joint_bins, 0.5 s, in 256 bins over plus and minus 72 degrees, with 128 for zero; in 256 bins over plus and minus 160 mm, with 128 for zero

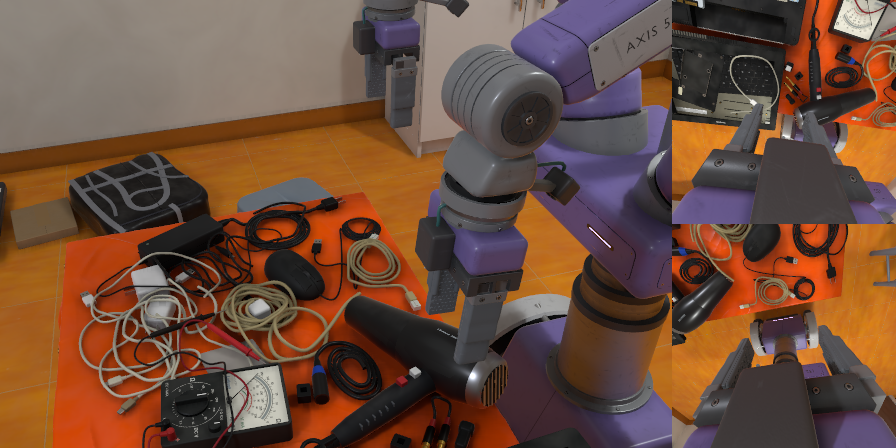R joints -27 24 -5 99 -18 66 31, 425 -64 258, 0 0 -100, 0 -100 0, 94. L joints 10 26 -4 86 -20 61 -6, 499 335 216, 8 1 -100, -1 -100 -1, 59. Torso joints 124. Camera 728 761 656, -22 -80 -56, -96 28 -2

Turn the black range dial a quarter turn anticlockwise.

128 128 128 128 128 128 128 255 116 149 130 108 125 119 141 66 128
